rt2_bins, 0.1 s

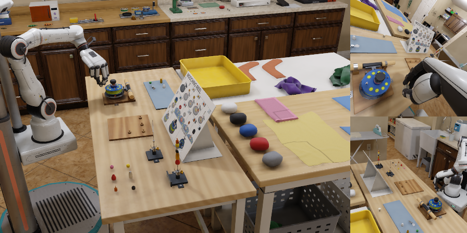R 406 41 149, 0 0 -100, 36 -93 0, 8, tips 22 53 176, 34 83 178, 9 80 178, -15 61 79, -31 60 72. Base. Camera -268 -1876 999, 46 75 -48, 85 -53 -2

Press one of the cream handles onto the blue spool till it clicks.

0 136 124 132 128 128 142 255 128 128 128 128 128 128 128 128 128 128 128 128 128 128 128 128 128 128
